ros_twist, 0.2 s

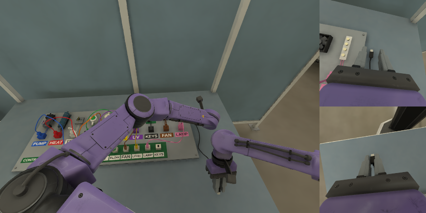R 356 -105 73, -40 -26 -88, -55 84 0, 15. L 695 92 63, 65 38 -66, 51 -86 0, 36. Base. Camera 121 35 695, 61 30 -73, 45 -89 0

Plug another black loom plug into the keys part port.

right_twist: {linear: {x: 0.012, y: 0.007, z: 0.040}, angular: {x: 0.39, y: -0.59, z: 0.00}}
right_gripper: {position: 0.000}
left_twist: {linear: {x: -0.012, y: -0.011, z: -0.044}, angular: {x: 0.23, y: -0.46, z: 0.00}}
left_gripper: {position: 0.036}
cmd_vel: {linear: {x: 0.000, y: 0.000}, angular: {z: 0.00}}
